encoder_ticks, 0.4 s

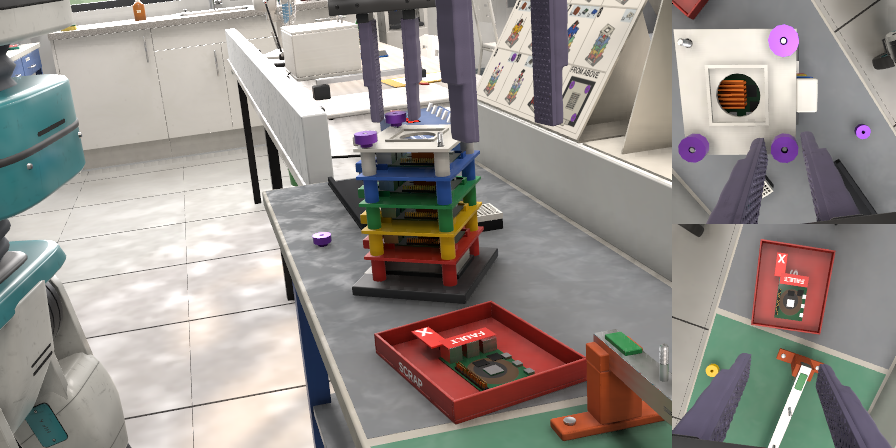R joints 106 29 -102 55 104 -94 90, 601 -265 249, 0 0 -100, 91 42 0, 64. L joints 88 22 -78 80 86 -101 133, 520 100 195, 0 0 -100, -97 24 0, 34. Torso joints 384. Base. Camera 510 -901 379, -7 95 -30, 99 4 -11
3252,2378,883,2674,3231,978,3074,64,3044,2296,1162,2956,3026,904,3567,34,384,0,0,2048

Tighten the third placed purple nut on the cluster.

3252,2377,883,2673,3231,978,3074,64,3043,2296,1162,2956,3025,904,3566,21,384,0,0,2048
